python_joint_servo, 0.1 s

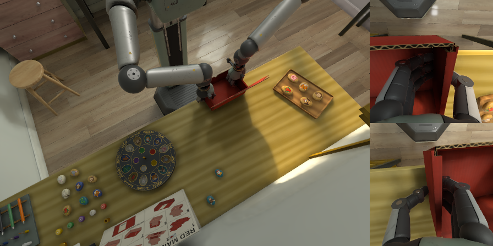R joints 78 26 -105 106 -65 -15 76, 424 -48 42, 0 14 -99, -3 99 14, 4, tips 0 -13 143, 23 9 145, 0 9 145, -23 9 145. L joints 86 31 -121 112 -64 -17 76, 407 166 17, 1 7 -100, 6 100 7, 4, tips 0 20 145, 23 -4 143, 0 -1 143, -23 0 144. Torso joints 774. Base. Camera 804 -358 976, -31 13 -94, 49 87 -4
right.servo_j([1.358, 0.446, -1.828, 1.857, -1.143, -0.253, 1.333])
right.gripper.move(0.004)
right.move_thumb(0.000, -0.013, 0.143)
right.move_index(0.023, 0.009, 0.145)
right.move_middle(0.000, 0.009, 0.145)
right.move_ring(-0.023, 0.009, 0.145)
left.servo_j([1.493, 0.534, -2.108, 1.949, -1.116, -0.293, 1.318])
left.gripper.move(0.004)
left.move_thumb(0.000, 0.020, 0.145)
left.move_index(0.023, -0.004, 0.143)
left.move_middle(0.000, -0.001, 0.143)
left.move_ring(-0.023, 0.000, 0.144)
torso.move(0.774)
base.move(0.000, 0.000, 0.000)

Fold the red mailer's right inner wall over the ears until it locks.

right.servo_j([1.367, 0.383, -1.863, 1.814, -1.165, -0.253, 1.367])
right.gripper.move(0.000)
right.move_thumb(0.000, 0.011, 0.129)
right.move_index(0.023, -0.001, 0.141)
right.move_middle(0.000, -0.001, 0.141)
right.move_ring(-0.023, 0.000, 0.140)
left.servo_j([1.469, 0.530, -2.121, 1.925, -1.093, -0.303, 1.294])
left.gripper.move(0.000)
left.move_thumb(0.000, -0.003, 0.135)
left.move_index(0.023, 0.002, 0.142)
left.move_middle(0.000, 0.006, 0.141)
left.move_ring(-0.023, 0.005, 0.142)
